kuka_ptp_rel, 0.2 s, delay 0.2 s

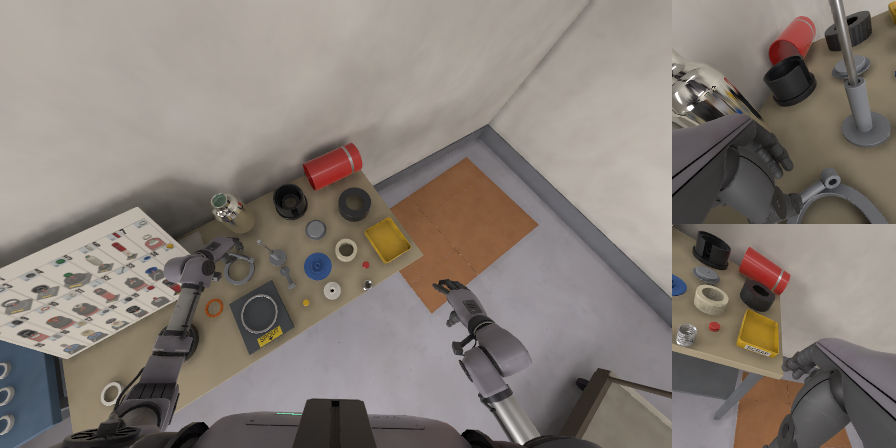R joints -53 35 131 7 -38 22, 230 -340 173, 0 0 -100, 99 15 0, 96, tips 15 -12 123, 26 105 124, 5 106 125, -16 106 122, -40 102 103. L joints -12 28 94 45 -48 -22, 398 389 73, -2 -7 -100, -95 30 0, 26, tips 15 -27 124, 22 -67 125, 5 -67 125, -11 -40 66, -27 -38 60. Torso joints 558. Base. Camera 215 1 924, 35 1 -94, 2 -100 0

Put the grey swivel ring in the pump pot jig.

L: PTP_REL {A1 0.29, A2 -0.35, A3 -0.83, A4 0.13, A5 0.30, A6 -0.71}
L: GRIP(25.9)
